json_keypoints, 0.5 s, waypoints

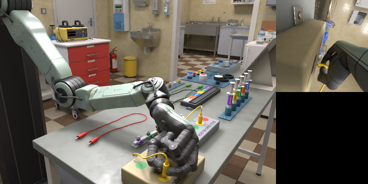R 822 -2 60, 22 -89 -40, 98 18 13, 0, tips 20 44 127, 25 68 130, 8 54 76, -13 52 68. Base. Camera 1053 -318 375, -66 68 -33, 72 70 1
{"arm": {"points": [796.4, 104.6, 108.3, 812.5, -3.8, 58.4, 832.0, -0.2, 61.0], "thumb": [19.9, 44.1, 126.8], "index": [24.7, 67.9, 130.0], "middle": [8.3, 54.2, 75.7], "ring": [-13.5, 52.0, 67.7]}, "base": [0.0, 0.0, 0.000]}

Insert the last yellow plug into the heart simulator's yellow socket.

{"arm": {"points": [793.6, 102.7, 94.0, 808.9, -6.0, 44.5, 828.8, -2.4, 46.9], "thumb": [26.2, 68.0, 113.2], "index": [29.6, 44.3, 114.3], "middle": [8.4, 53.9, 76.1], "ring": [-13.5, 52.1, 67.7]}, "base": [-0.1, 0.0, 0.000]}
